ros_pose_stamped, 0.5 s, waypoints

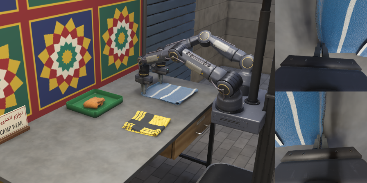R 652 -131 815, 0 0 -100, 100 -2 0, 4. L 657 93 815, 1 0 -100, -100 2 -1, 5. Base. Camera -413 1913 1714, 48 -78 -39, -85 -53 1
right_pose: {position: {x: 0.6518, y: -0.1307, z: 0.8153}, orientation: {x: 0.715, y: 0.699, z: 0.000, w: 0.001}}
right_gripper: {position: 0.0044}
left_pose: {position: {x: 0.6572, y: 0.0925, z: 0.8154}, orientation: {x: -0.700, y: 0.714, z: -0.001, w: 0.002}}
left_gripper: {position: 0.0046}
base: {forward: 0.0000, left: 0.0000, turn_left: 0.000}

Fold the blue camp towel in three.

right_pose: {position: {x: 0.6178, y: -0.1303, z: 0.8790}, orientation: {x: 0.715, y: 0.699, z: -0.002, w: 0.000}}
right_gripper: {position: 0.0000}
left_pose: {position: {x: 0.6233, y: 0.0936, z: 0.8804}, orientation: {x: -0.699, y: 0.715, z: 0.000, w: 0.001}}
left_gripper: {position: 0.0009}
